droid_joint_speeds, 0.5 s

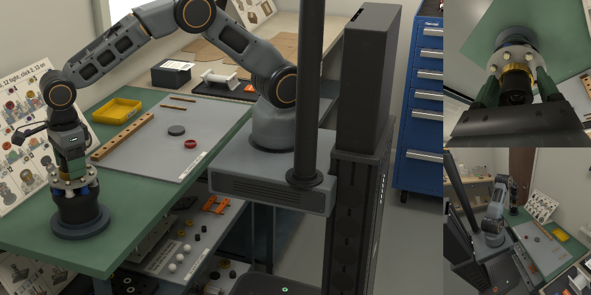R joints -47 40 80 0 60 168, 431 393 983, 1 0 -100, 86 -51 1, 68. Torso joints 526. Base. Camera -353 1289 1626, 36 -80 -47, -92 -40 -3

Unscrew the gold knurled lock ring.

[0.00, 0.00, 0.00, 0.00, 0.00, -0.21, 0.52, 0.000, 0.000, 0.000, 0.002]
